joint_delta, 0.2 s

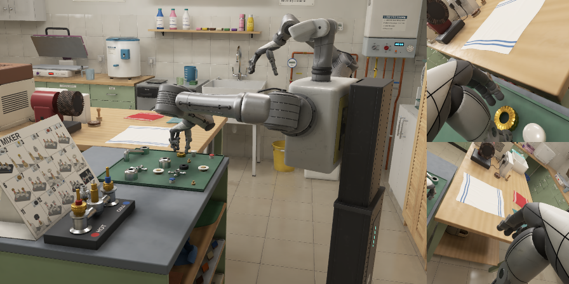R joints 26 98 16 111 -84 93 -150, 446 -402 1237, 0 0 -100, 100 0 0, 104, tips 9 -10 133, 25 112 135, 7 113 135, -11 113 131. L joints 89 24 -96 93 48 -63 94, 689 -96 901, 0 0 -100, -99 17 0, 48, tips 13 -18 134, 26 -83 135, 7 -83 135, -11 -43 71. Torso joints 698. Base. Camera -352 1360 1464, 49 -82 -28, -85 -52 2

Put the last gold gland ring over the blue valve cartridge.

R500500501500500501500500 L486494496490485506503501t500500500i500500500m500501500r500500500 B500500500
